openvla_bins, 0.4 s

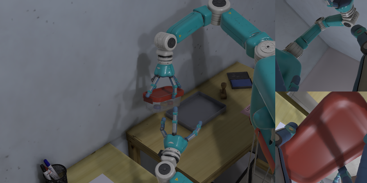R 107 6 1870, -1 95 31, 68 23 -70, 93, tips 0 -56 123, 92 0 112, 0 51 123, -92 0 112. L 158 110 1650, 29 -78 55, -92 -7 39, 121, tips 0 67 123, 96 0 109, 0 -67 123, -95 0 110. Camera 1402, -5 -81 -58

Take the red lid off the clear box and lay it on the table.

139 119 68 97 126 133 159 128 128 128 128 128 128 128 128 128 128 128 128 120 121 138 163 164 98 246 128 128 128 128 128 128 128 128 128 128 128 128
